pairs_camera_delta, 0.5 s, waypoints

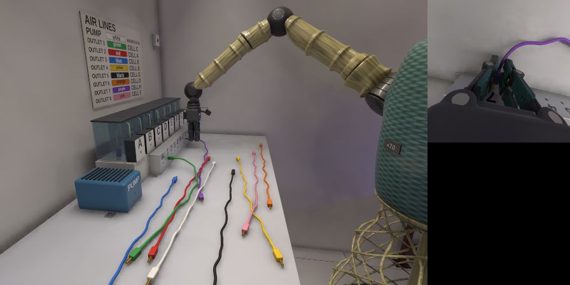R -98 -27 1217, 0 96 29, -16 29 -94, 13. Base. Camera 379, 1 -96 -29

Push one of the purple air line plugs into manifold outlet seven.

position x=-6 y=+0 z=+1 rotation rx=+0.1 ry=+0.0 rz=+0.0 grip=-13 | base forward=-1 left=+0 turn_left=+0.0
